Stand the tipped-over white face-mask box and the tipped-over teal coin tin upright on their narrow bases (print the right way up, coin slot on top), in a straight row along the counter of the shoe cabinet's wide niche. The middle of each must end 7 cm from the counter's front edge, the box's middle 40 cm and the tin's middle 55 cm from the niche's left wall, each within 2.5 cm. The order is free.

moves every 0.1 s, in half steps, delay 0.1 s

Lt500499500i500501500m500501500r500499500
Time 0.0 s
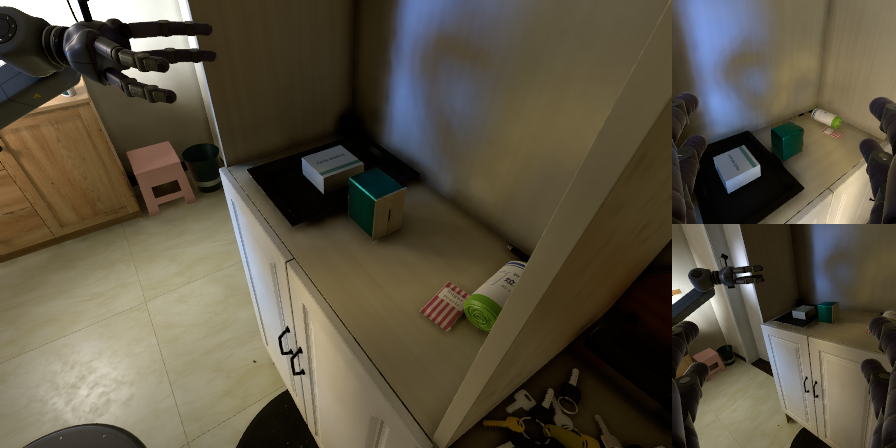C543 R425553234522507597596514477151t522413676i522587676m478587676r478413676e314597184 L437547400599507492492501400152t522588676i522412676m478412676r478588676e285589368

L504502501497500499500t500491500i500509500m500509500r500491500
L510506505496498493500t500488500i500512500m500512500r500488500
L522516510489498487500t500489500i500511500m500511500r500489500
L535526512481496481500t500492500i500504500m500504500r500496500
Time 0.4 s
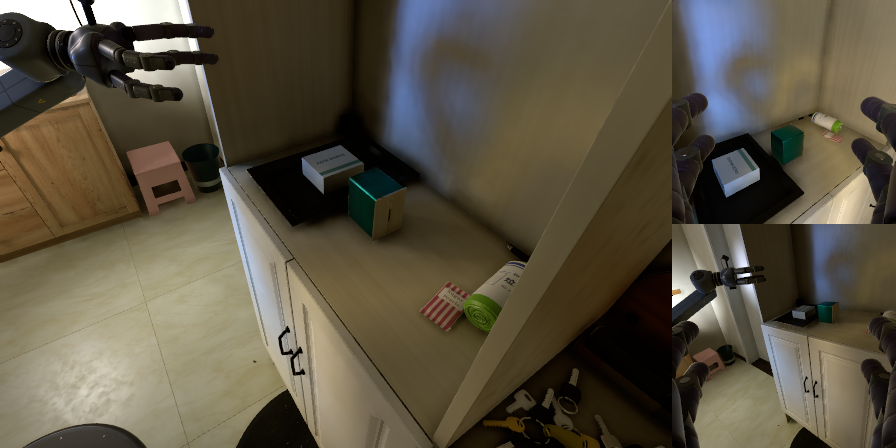C543 R425553234522507597596514477151t522413676i522587676m478587676r478413676e314597184 L439548401600503493493498400136t522578676i522422676m478422676r478578676e286590366

L547530515478494478500t500495500i500504500m500504500r500496500
L549532516476494476500t500501500i500501500m500501500r500499500
L547530517473494475500t500497502i500517502m500517502r500483502
L546528519472494477500t500501500i500503500m500503500r500497500
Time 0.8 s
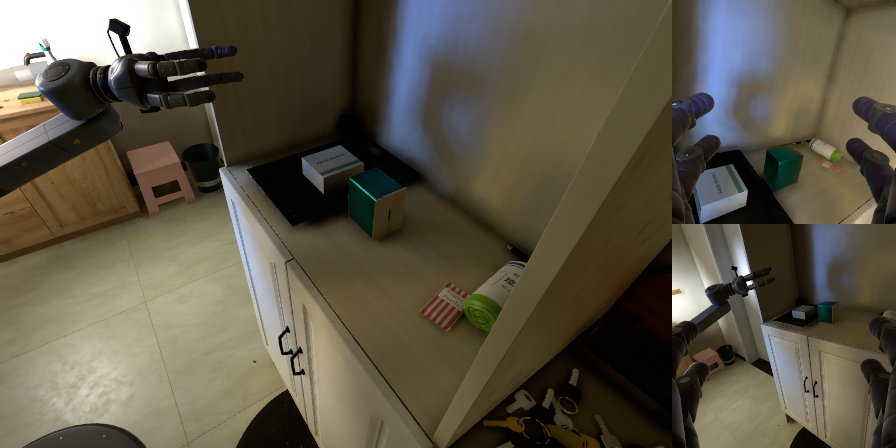C543 R425553234522507597596514477151t522413676i522587676m478587676r478413676e314597184 L449554405599485497495482402127t522573676i522427676m478427676r478573676e299600354

L548526518471494480500t500493500i500511501m500511501r500489501
L548526520469492481500t500479500i500527499m500527499r500473499
L546524521467490483500t500498500i500503500m500503500r500497500
L548520518467490487500t500506499i500489499m500489499r500511499
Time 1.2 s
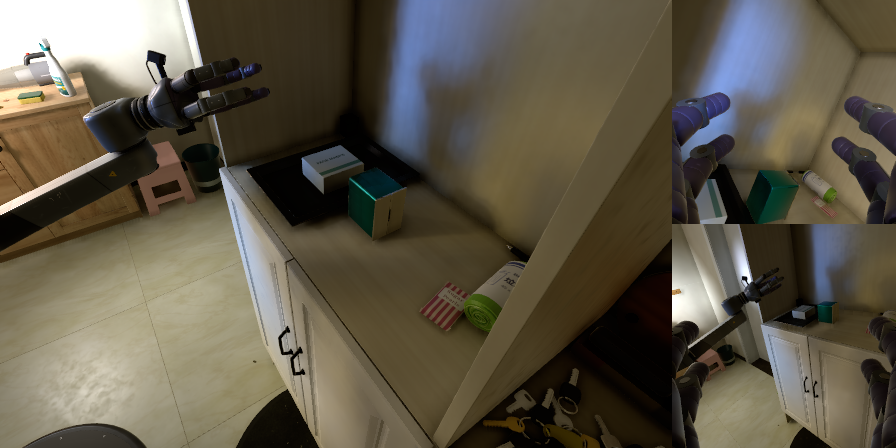C543 R425553234522507597596514477151t522413676i522587676m478587676r478413676e314596184 L460559410595470507494460408093t522559677i522448677m478448677r478552677e317606340

L548518518465492490500
L546518521465492490500
L546516521464490492500
L548514518463490497500i500498499m500498499r500502499
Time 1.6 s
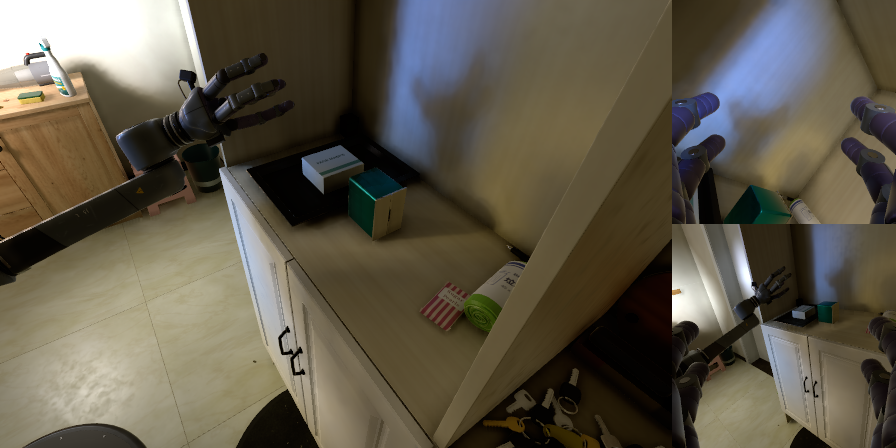C543 R425553234522507597596514477151t522413676i522587676m478587676r478413676e314596184 L470563414591465521495438422121t522570676i522431677m478431677r478569677e331607331

L547512515465492501500
L544510513465494503500
L542510512466496505500
L542510512466498506500
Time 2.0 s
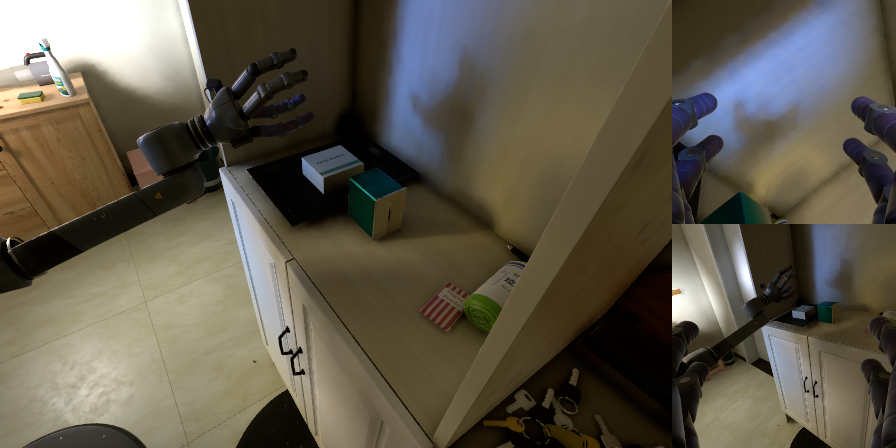C543 R425553234522507597596514477151t522413676i522587676m478587676r478413676e314597184 L481566418590473534498419441122t522570676i522429676m478429676r478571676e339606331

L540512508469500508500
L542516506473500508500e462486646
L540516500476500510500e476472642
L539514492479496513500e489464631
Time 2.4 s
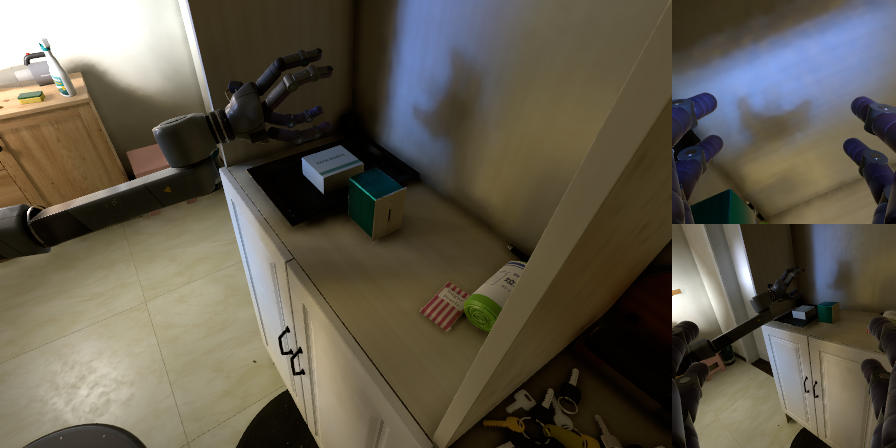C543 R425553234522507597596514477151t522413676i522587676m478587676r478413676e314596184 L490569420591486539503408461122t522570676i522429676m478429676r478571676e334605355

L539512485483494518500e506460613
L538510482484492522500e524460591
L538506480484488524500
L537504478485488526500
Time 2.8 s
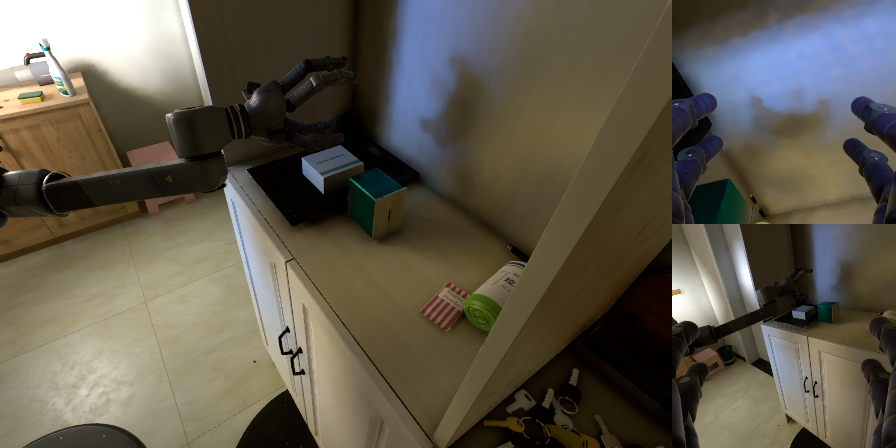C543 R425553234522507597596514477151t522413676i522587676m478587676r478413676e314597184 L499572417589504545517405475122t522570676i522429676m478429676r478571676e336598378

L536504476484488530500
L534502475485486532500
L533500473485486532500
L531502471483486533500
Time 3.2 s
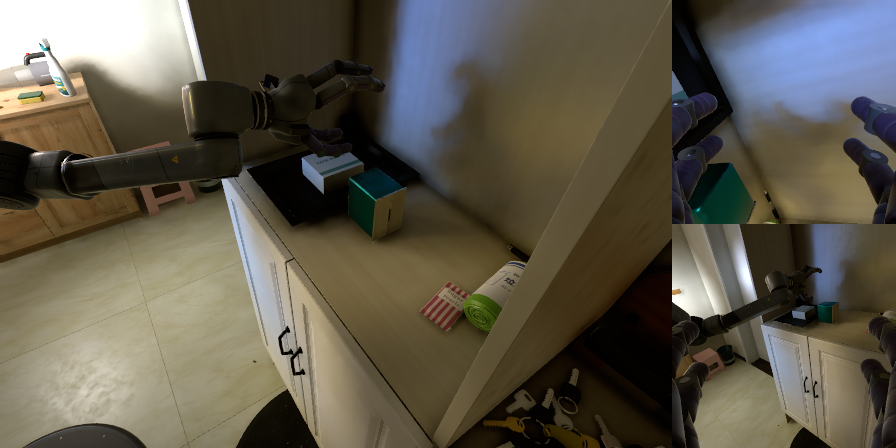C543 R425553234522507597596514477151t522413676i522587676m478587676r478413676e314597184 L507574412581527552539409488122t522570676i522429676m478429676r478571676e350592384

L528500470482486531500
L528500470484484530500e592476460
L526502469487484531500e592472454
L523504467487486531500
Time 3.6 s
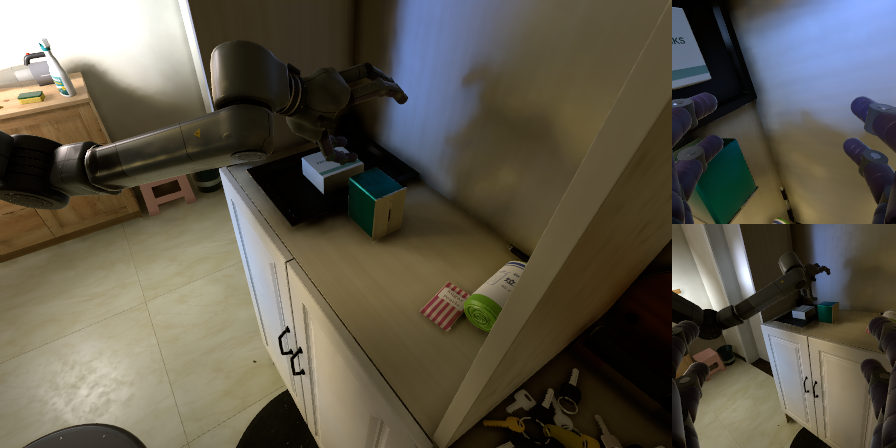C543 R425553234522507597596514477151t522413676i522587676m478587676r478413676e314597184 L513575406566551556559420504122t522570676i522429676m478429676r478571676e370587379

L523506467487486531500
L521506466487486531500
L517506467486486530500
L513508469488486527500
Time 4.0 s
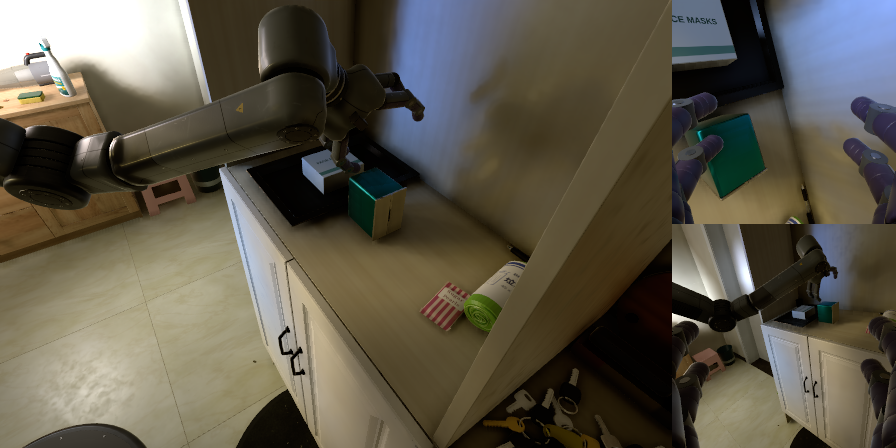C543 R425553234522507597596514477151t522413676i522587676m478587676r478413676e314597184 L517578398545570556576437518122t522570676i522429676m478429676r478571676e388578369

L511508469491486524500
L509506470490488522500
L508506472492490521500
L506506473492490521500
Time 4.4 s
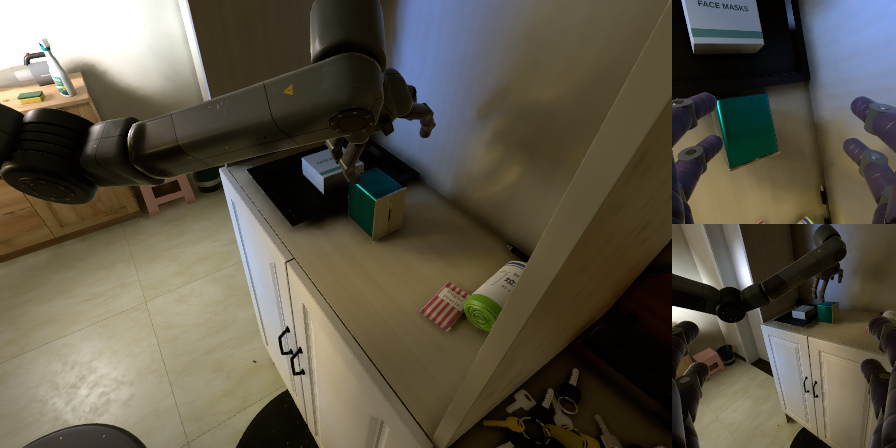C543 R425553234522507597596514477151t522413676i522587676m478587676r478413676e314597184 L519580392525581553583454530122t522570676i522429676m478429676r478571676e401567359

L504506474491490519500
L502506474493490517500
L501508477494492514500
L502506479494492514500
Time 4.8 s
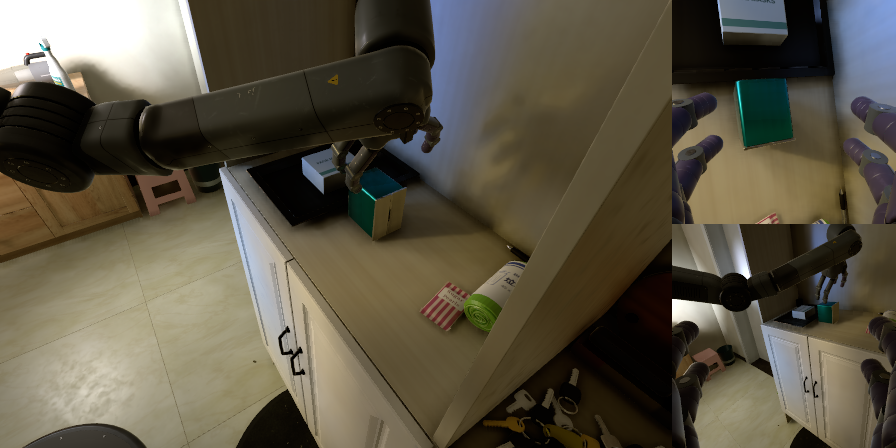C543 R425553234522507597596514477151t522413676i522587676m478587676r478413676e314597184 L519582386509586550587469539122t522570676i522429676m478429676r478571676e409555352

L500506479493494513500
L499504484495496510500
L498504488496496508500
L498500492497496505500
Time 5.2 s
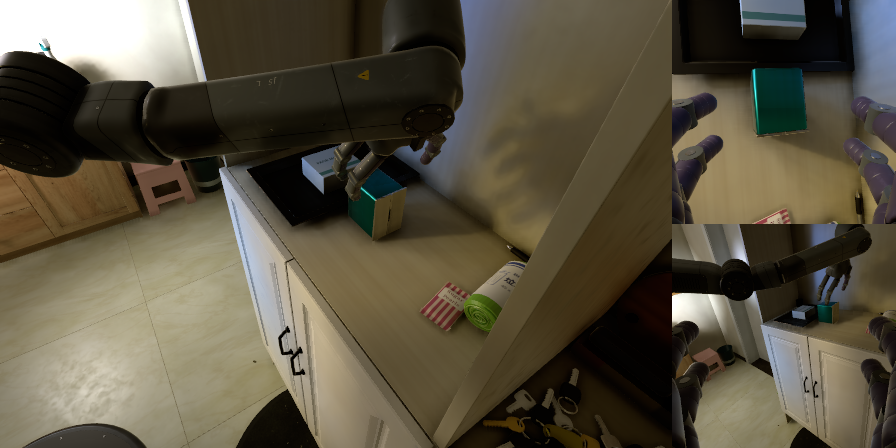C543 R425553234522507597596514477151t522413676i522587676m478587676r478413676e314597184 L518583381498588547587478544122t522570676i522429676m478429676r478571676e414545346

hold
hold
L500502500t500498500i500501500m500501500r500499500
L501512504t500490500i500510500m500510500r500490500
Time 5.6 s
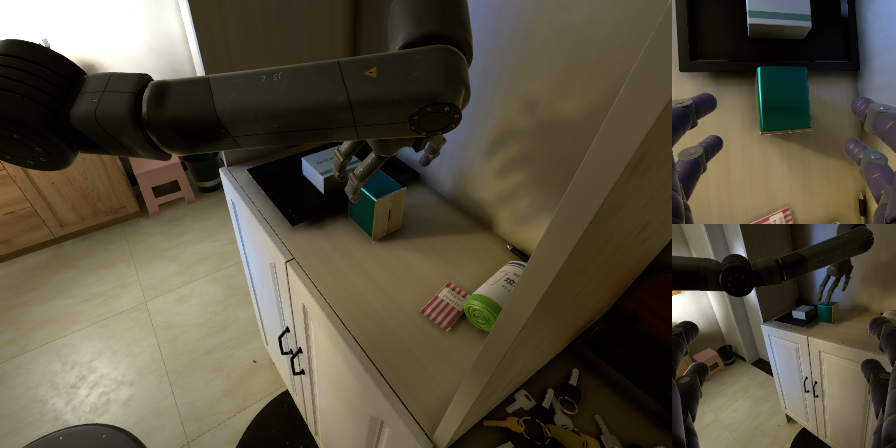C543 R425553234522507597596514477151t522413676i522587676m478587676r478413676e314597184 L518583381496589546587480545122t522570676i522429676m478429676r478571676e415542344

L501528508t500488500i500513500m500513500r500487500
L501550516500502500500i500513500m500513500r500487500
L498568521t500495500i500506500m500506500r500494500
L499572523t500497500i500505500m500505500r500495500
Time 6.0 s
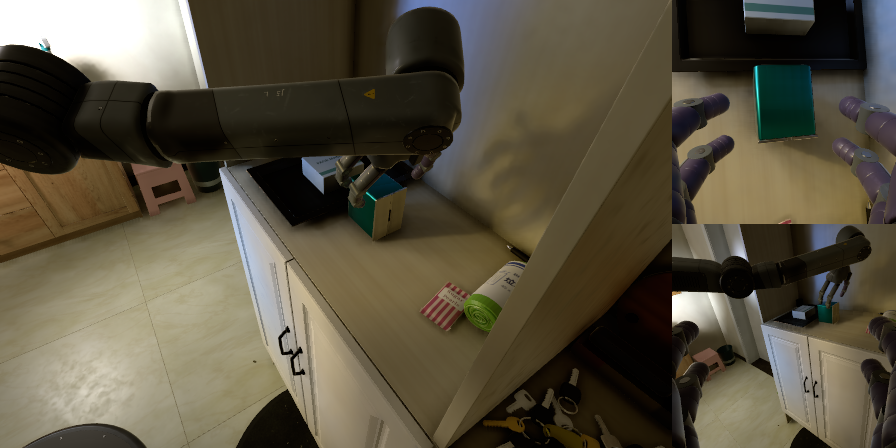C543 R425553234522507597596514477151t522413676i522587676m478587676r478413676e314597184 L518592383496589546587480545098t522559676i522442676m478442676r478558676e414543345

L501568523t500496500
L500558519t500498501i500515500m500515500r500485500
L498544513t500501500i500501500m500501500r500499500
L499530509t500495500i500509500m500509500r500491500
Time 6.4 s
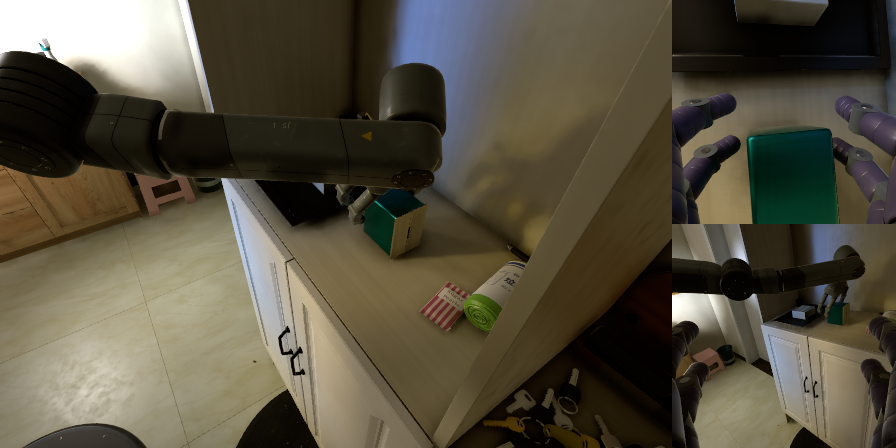C543 R425553234522507597596514477151t522413676i522587676m478587676r478413676e314597184 L518606388496589546587480545086t522555676i522450676m478450676r478550676e414545345

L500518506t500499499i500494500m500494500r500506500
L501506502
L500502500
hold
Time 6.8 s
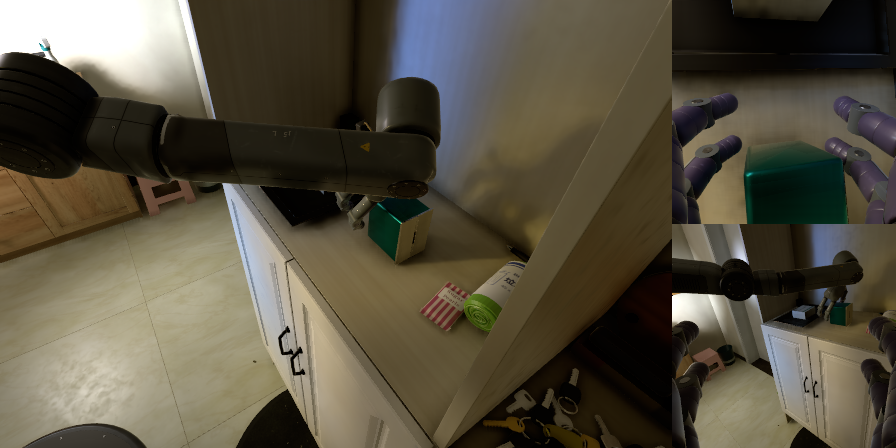C543 R425553234522507597596514477151t522413676i522587676m478587676r478413676e314597184 L518609389496589546587480545088t522554676i522447676m478447676r478553676e414545345

hold
L507498489499500498500t500503500i500496500m500496500r500504500
L514498479499500496500t500504500i500495500m500495500r500505500
L523494461494502489500i500496500m500496500r500504500
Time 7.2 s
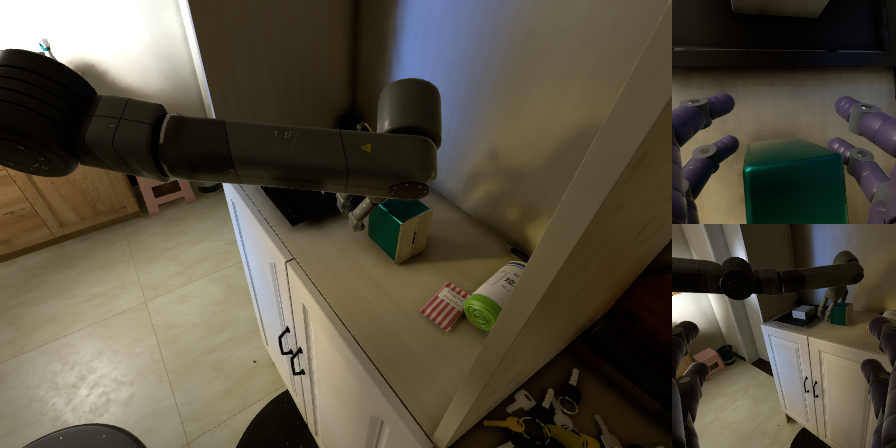C543 R425553234522507597596514477151t522413676i522587676m478587676r478413676e314597184 L519609387497589546587480545093t522556676i522444676m478444676r478556676e414544344

L529494447491502484500
L529498451491500484500
L527496458491500486500
L518498471
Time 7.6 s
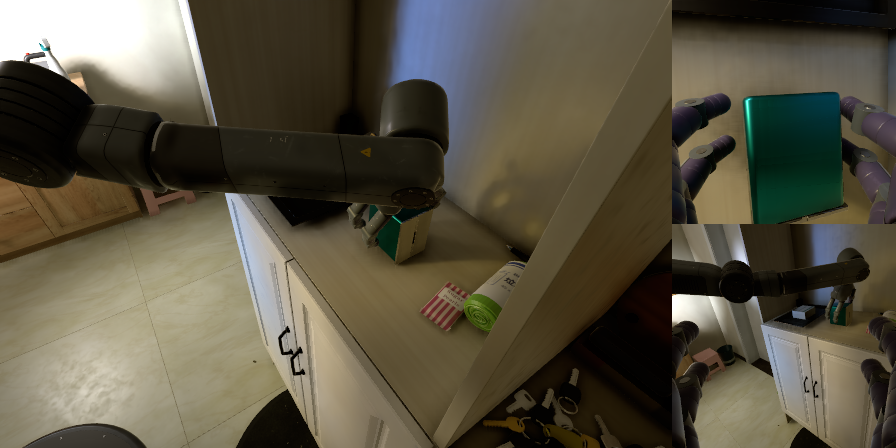C543 R425553234522507597596514477151t522413676i522587676m478587676r478413676e314597184 L525609377507591540585473546098t522558676i522442676m478442676r478558676e414546342

L509498482497502497500
L506498492
hold
hold
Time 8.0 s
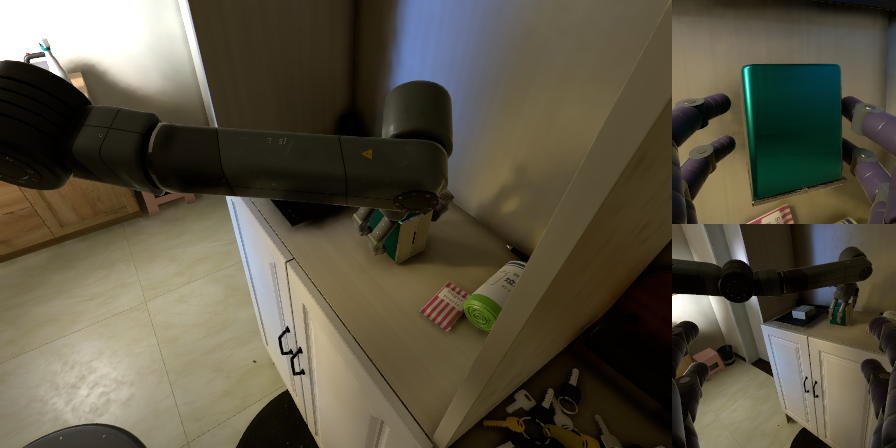C543 R425553234522507597596514477151t522413676i522587676m478587676r478413676e314597184 L527608373510592539585472545098t522558676i522442676m478442676r478558676e414546340

hold
Lt500494500i500504500m500504500r500496500
Li500505500m500505500r500495500
Lt500494500i500505500m500505500r500495500
Lt500495500i500505500m500505500r500495500
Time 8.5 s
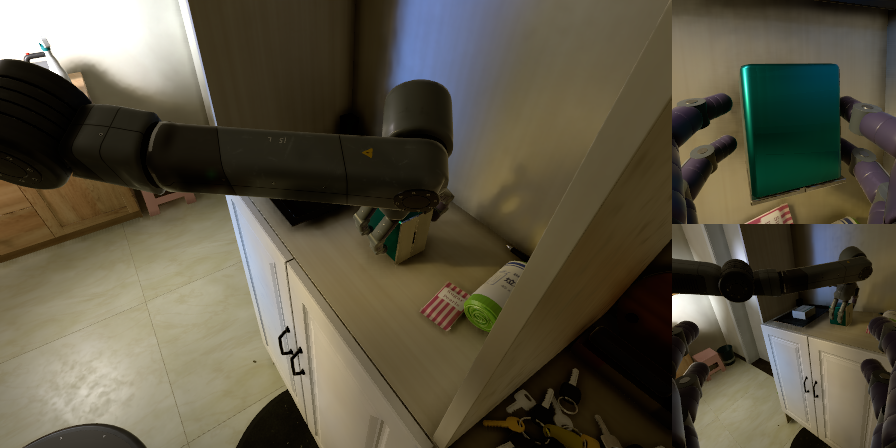C543 R425553234522507597596514477151t522413676i522587676m478587676r478413676e314597184 L527608373510592538585472545091t522554676i522444676m478444676r478556676e414545340

Lt500496500i500505500m500505500r500495500
Lt500496500i500505500m500505500r500495500
Lt500495500i500505500m500505500r500495500
Lt500495500i500505500m500505500r500495500
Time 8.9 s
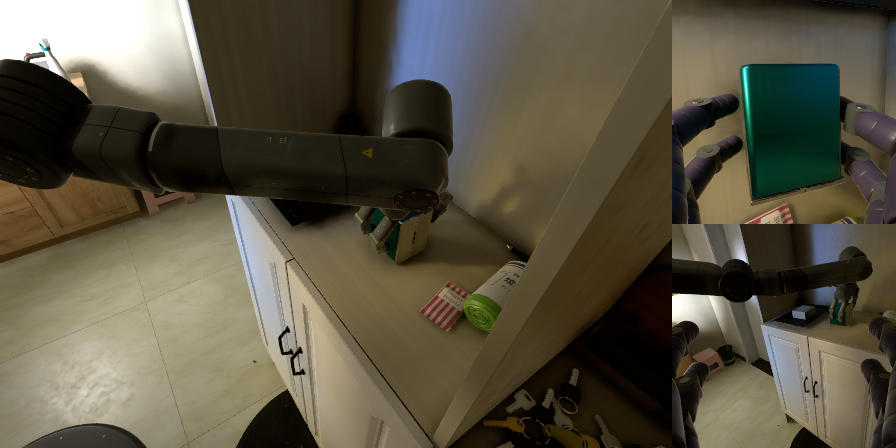C543 R425553234522507597596514477151t522413676i522587676m478587676r478413676e314597184 L527608374510592538585472545080t522549676i522450676m478450676r478550676e414545340

Lt500495500i500505500m500505500r500495500
Lt500495500i500500501m500499500r500495500
Lt500501500i500499500m500499500r500495500
Lr500495500
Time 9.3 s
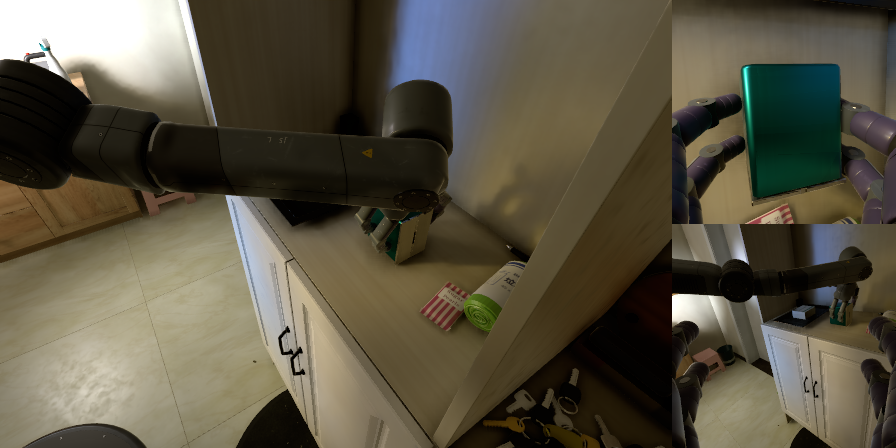C543 R425553234522507597596514477151t522413676i522587676m478587676r478413676e314597184 L527608373510592538585472545073t522544676i522452676m478452676r478545676e414545340

Lr500495500
Lt500494499i500508499m500508499r500493499
Lt500484498i500522497m500521497r500480496
Lt500476495i500534493m500534493r500468491
L500498500t500477495i500536492m500536492r500465490
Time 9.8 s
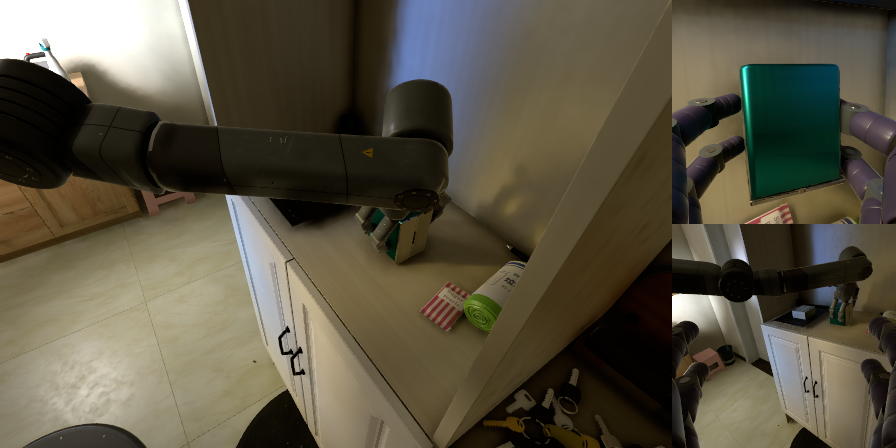C543 R425553234522507597596514477151t522413676i522587676m478587676r478413676e314597184 L527608374510592538585472546070t522542675i522453676m478453676r478541676e414545340

L500494500501498497500i500536491
L500488500501496497500m500536491
L500476500500494494500
L501464496501490489500
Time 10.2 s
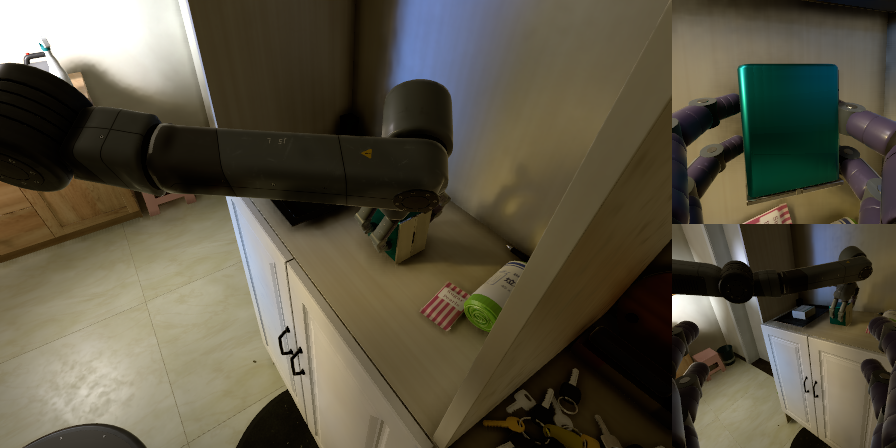C543 R425553234522507597596514477151t522413676i522587676m478587676r478413676e314597184 L527608374510592539584471547067t522540675i522454676m478454676r478540675e414546341

L500458487502484485500
L502456479502478479500
L502466472500474475500
L503476470500474475500
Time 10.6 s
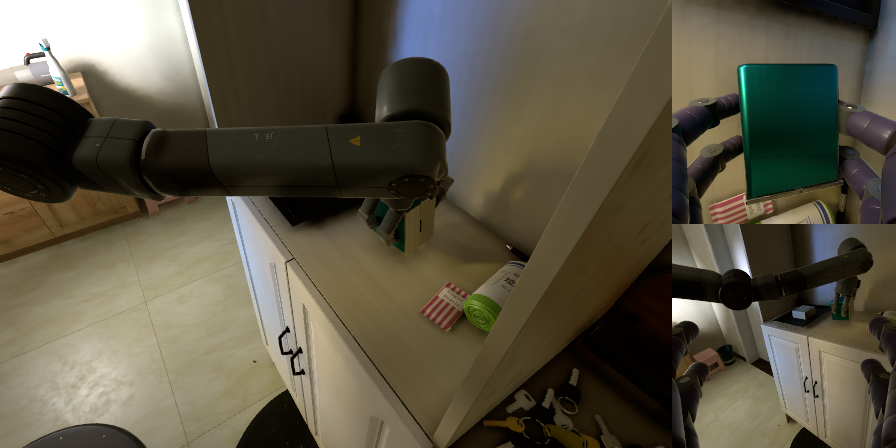C543 R425553234522507597596514477151t522413676i522587676m478587676r478413676e314597184 L528599371516590541573461556067t522540675i522454676m478454676r478539675e411553342

L503482470502476472500
L501486470502476472500
L499488471500476473500
L501488468499476471500
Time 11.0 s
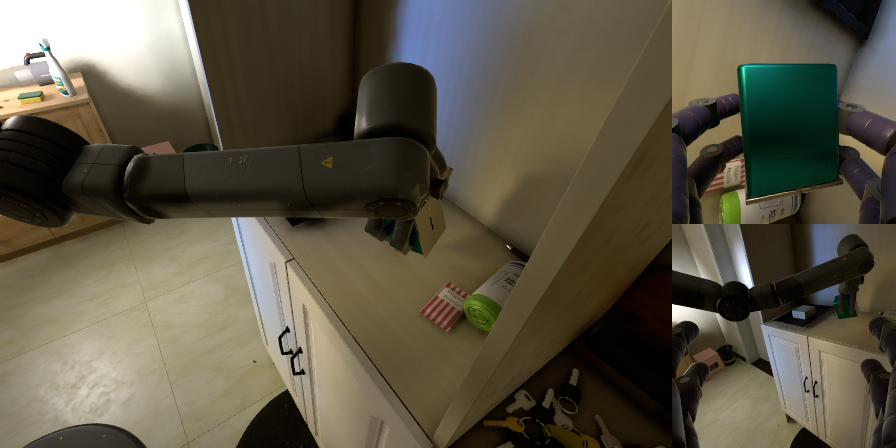C543 R425553234522507597596514477151t522413676i522587676m478587676r478413676e314597184 L529596365526585545551448568067t522540675i522454676m478454676r478539675e407562341

L498494467499478471500
L496496468499478469500
L495496470499478469500
L493496471497480470500
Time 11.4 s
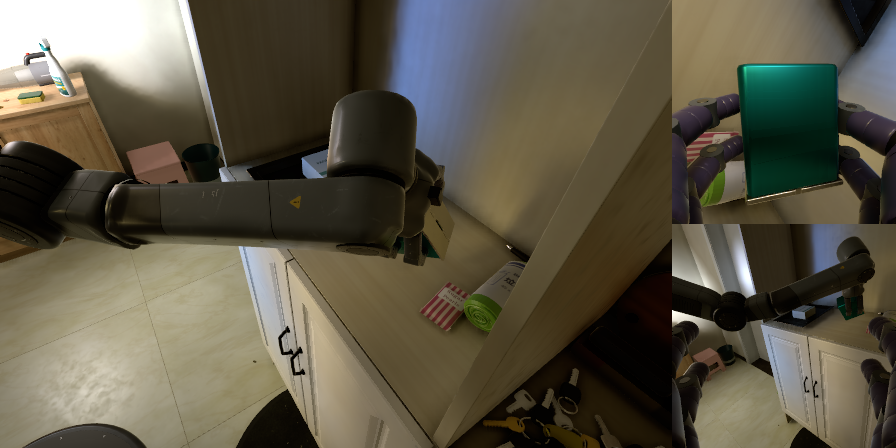C543 R425553234522507597596514477151t522413676i522587676m478587676r478413676e314597184 L529594358537578550525440576067t522540675i522454676m478454676r478539675e402569339

L492498469497480470500
L490500469499480469500
L490500469499482469500e474528483
L488502470497482470500
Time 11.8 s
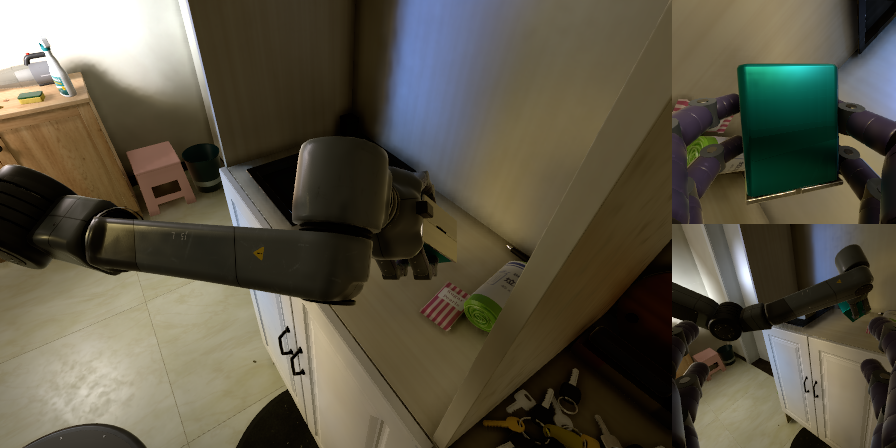C543 R425553234522507597596514477151t522413676i522587676m478587676r478413676e314597184 L528594352546570555498439579067t522540675i522454676m478454676r478539675e397576337

L487504471496482468500
L485504471496482468500
L483506472496482468500
L483506472495482466500
